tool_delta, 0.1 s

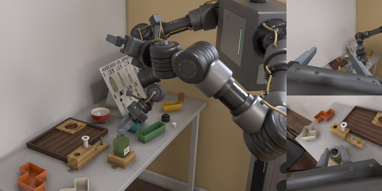R -89 731 1310, -70 68 -21, -29 0 96, 33. L -41 272 974, -47 7 88, 82 41 40, 110. Camera 1646, 0 40 91, 100 -1 0

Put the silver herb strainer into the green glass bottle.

R490500510500500500494 L500500500
